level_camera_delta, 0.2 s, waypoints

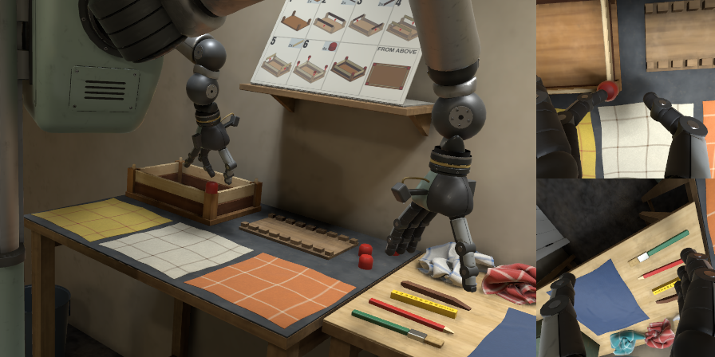R 290 312 825, 0 100 0, -47 0 88, 126, tips 0 -75 145, 23 74 147, 0 74 147, -23 74 147. L -94 339 1384, 21 94 28, 71 5 -70, 45, tips 0 32 145, 23 -100 132, 0 -31 146, -23 -103 129. Base. Camera 480, 2 24 97, 100 -9 0

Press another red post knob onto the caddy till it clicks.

R501500500500500500500 L534499474501504500499t500500500i500497497m500499500r500501501 B500500500
